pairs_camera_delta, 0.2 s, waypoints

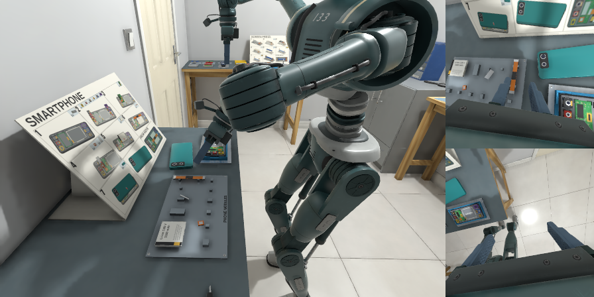R 18 -378 943, 0 86 50, 3 -50 86, 110. L -70 27 674, -55 81 20, 8 -19 98, 38. Base. Camera 1280, 0 -86 -50

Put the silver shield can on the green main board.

R: position x=+0 y=+0 z=+0 | L: position x=-7 y=+14 z=-26 rotation rx=+2.7 ry=-20.0 rz=-1.5
